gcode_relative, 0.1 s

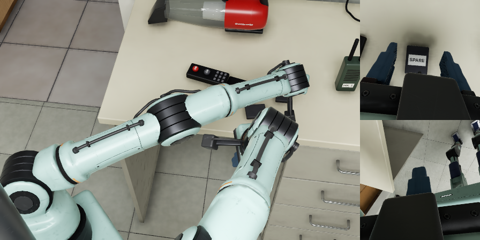R 360 -40 191, 4 33 -94, -46 -83 -31, 0. L 675 123 51, 46 40 -79, 66 -75 0, 72. Camera 21 -360 1013, 30 48 -82, 81 -59 -5

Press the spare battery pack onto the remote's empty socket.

T2 G91 G1 X0.0 Y0.0 Z-5.1 A0.0 B0.0 C0.4 S71.7
